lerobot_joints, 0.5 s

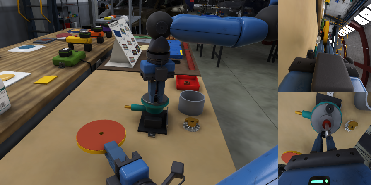R joints -26 17 78 0 -95 -101, 497 -14 122, 0 0 -100, -81 -59 0, 17. L joints 29 9 39 107 -72 -45, 523 230 95, 80 -59 0, 0 0 100, 10. Torso joints 845. Base. Camera 336 523 416, 34 -83 -44, -92 -38 1
{"right_j1.pos": -25.8, "right_j2.pos": 17.5, "right_j3.pos": 77.6, "right_j4.pos": 0.1, "right_j5.pos": -95.3, "right_j6.pos": -100.5, "right_grip.pos": 18, "left_j1.pos": 29.1, "left_j2.pos": 8.7, "left_j3.pos": 38.9, "left_j4.pos": 107.1, "left_j5.pos": -72.3, "left_j6.pos": -45.0, "left_grip.pos": 11, "t1.pos": 845.0, "forward.pos": 0.0, "left.pos": 0.0, "turn_left.pos": 0.0}

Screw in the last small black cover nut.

{"right_j1.pos": -25.4, "right_j2.pos": 19.1, "right_j3.pos": 75.2, "right_j4.pos": 0.2, "right_j5.pos": -94.3, "right_j6.pos": -41.8, "right_grip.pos": 28, "left_j1.pos": 29.1, "left_j2.pos": 8.8, "left_j3.pos": 38.8, "left_j4.pos": 107.3, "left_j5.pos": -72.4, "left_j6.pos": -45.1, "left_grip.pos": 0, "t1.pos": 845.0, "forward.pos": -0.1, "left.pos": 0.0, "turn_left.pos": 0.0}
